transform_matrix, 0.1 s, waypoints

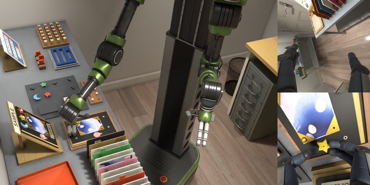R 561 -235 12, -7 -5 -100, 73 67 -9, 23, tips 0 -20 129, 12 20 130, -12 19 130. L 404 374 240, 69 32 -65, -59 -28 -76, 126, tips 0 75 145, 12 -74 147, -12 -74 147. Base. Camera 1414 688 1434, -62 -40 -68, -60 80 8
right matrix: -0.675 0.735 -0.068 0.561 0.738 0.673 -0.052 -0.235 0.008 -0.085 -0.996 0.012; gripper: 0.023; thumb: 0.000 -0.020 0.129; index: 0.012 0.020 0.130; middle: -0.012 0.019 0.130
left matrix: 0.421 -0.589 0.690 0.404 -0.907 -0.276 0.318 0.374 0.003 -0.759 -0.651 0.240; gripper: 0.126; thumb: 0.000 0.075 0.145; index: 0.012 -0.074 0.147; middle: -0.012 -0.074 0.147
base: 0.000 0.000 0.000

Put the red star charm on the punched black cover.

right matrix: -0.675 0.735 -0.068 0.559 0.738 0.673 -0.051 -0.249 0.008 -0.085 -0.996 0.027; gripper: 0.024; thumb: 0.000 -0.021 0.129; middle: -0.012 0.020 0.130
left matrix: 0.420 -0.597 0.684 0.405 -0.908 -0.274 0.318 0.374 -0.003 -0.754 -0.656 0.240
base: -0.001 0.000 0.000
